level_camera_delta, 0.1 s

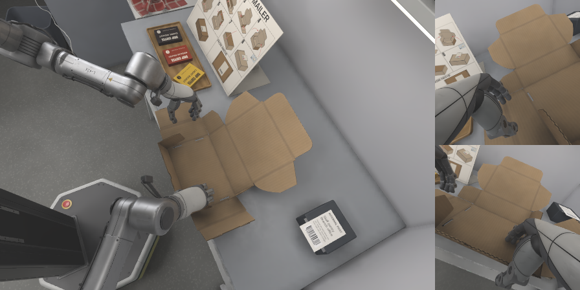R -10 799 192, -12 97 21, 94 4 35, 75, tips 11 6 134, 25 96 135, 7 99 135, -11 95 131. L -36 768 448, 0 97 -25, -91 -10 -39, 49, tips 13 -18 134, 25 -83 135, 6 -83 135, -11 -84 131. Base. Camera 1622, 9 90 42, 100 -10 0

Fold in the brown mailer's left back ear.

R496515499499500507499t500501499i500500500m498499502r498502501 L516506533500501507501t500500500i500500500m500500500r500500500 B500500500
